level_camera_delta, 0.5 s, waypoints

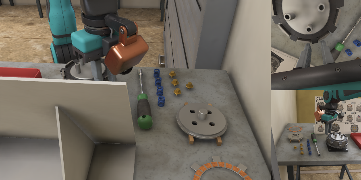R -66 313 447, 0 100 0, 76 0 65, 24. Camera 391, 0 61 79, 100 0 0

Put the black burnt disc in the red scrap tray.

R499503500500499500476
